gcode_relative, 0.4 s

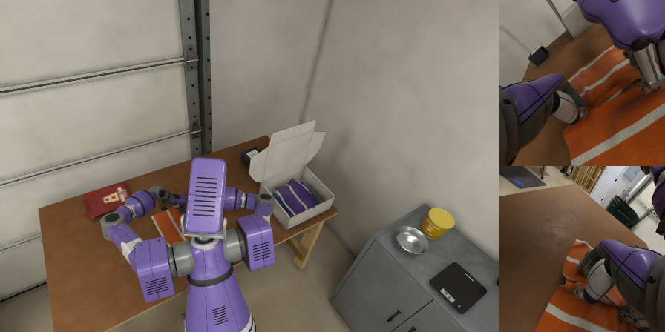R 411 12 33, 0 -1 -100, -20 98 -1, 32, tips 13 23 121, 24 71 128, 3 70 126, -13 70 122. L 549 41 20, 0 0 -100, -20 98 0, 0, tips 16 -49 121, 19 -58 125, 4 -51 123, -13 -51 121. Base. Camera -488 106 1390, 65 -28 -70, -32 -94 8

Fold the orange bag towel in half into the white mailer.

T1 G91 G1 X0.1 Y0.1 Z-11.2 A0.0 B0.0 C0.0 S32.9
T1 M100 (thumb) 0.0 0.1 1.3
T1 M100 (index) -1.0 -1.2 -0.9
